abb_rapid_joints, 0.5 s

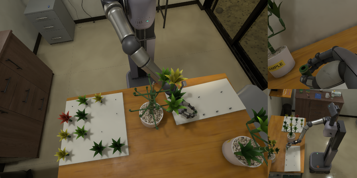R joints 83 -10 37 57 -6 43 43, 641 178 97, 46 83 -31, 87 -49 0, 12, tips 13 25 104, 20 49 106, 6 50 106, -8 35 48. Torso joints 841. Base. Camera 826 -106 807, -48 -1 -88, 13 99 -9
MoveAbsJ [83.4,-10.3,36.8,56.7,-6.2,43.1,42.8], vmax, fine, tool0;
g_MoveTo 12.3;
Set_thumb [12.7,24.7,104.4];
Set_index [19.8,49.1,105.6];
Set_middle [5.8,50.1,105.7];
Set_ring [-8.3,35.0,48.0];
Set_torso [841.4];
Set_base [0.0,0.0,0.0];

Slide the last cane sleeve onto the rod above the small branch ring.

MoveAbsJ [97.6,-6.7,40.9,80.0,6.0,55.7,36.1], vmax, fine, tool0;
g_MoveTo 0.0;
Set_thumb [13.5,33.5,102.3];
Set_index [19.3,45.7,104.1];
Set_middle [5.0,45.5,104.0];
Set_ring [-8.3,35.9,47.2];
